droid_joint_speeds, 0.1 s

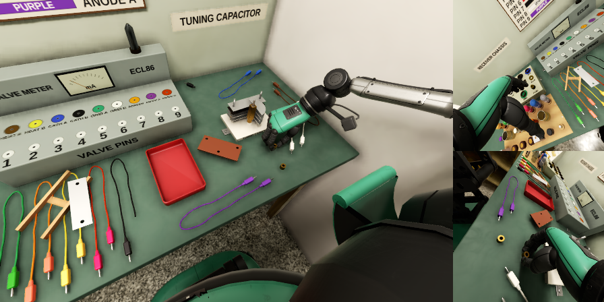R joints 111 99 -123 112 119 -57 -77, 359 -357 816, 0 0 -100, 27 96 0, 8, tips 15 35 124, 24 59 125, 6 57 126, -10 42 59, -22 41 54. L joints 85 127 -51 140 105 -66 20, 320 378 1071, 0 0 -100, -100 0 0, 96, tips 15 12 123, 21 -106 124, 4 -106 125, -13 -107 122, -28 -104 102. Torso joints 221. Base. Head -28 47. Camera 134 -37 1260, 49 -32 -81, -46 -89 7

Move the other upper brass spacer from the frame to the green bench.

[0.00, 0.00, 0.00, 0.00, 0.00, 0.00, 0.00, 0.89, -0.001, -0.009, 0.001, 0.000, 0.012, 0.002, 0.000, 0.000, 0.000, 0.000, 0.000, 0.000, 0.000, 0.000, 0.000, 0.00, 0.00, 0.00, 0.00, 0.00, 0.00, 0.00, 0.00, 0.000, 0.000, 0.000, 0.000, 0.000, 0.000, 0.000, 0.000, 0.000, 0.000, 0.000, 0.000, 0.000, 0.000, 0.000, 0.000, 0.000, 0.000, 0.00, 0.00, 0.00]
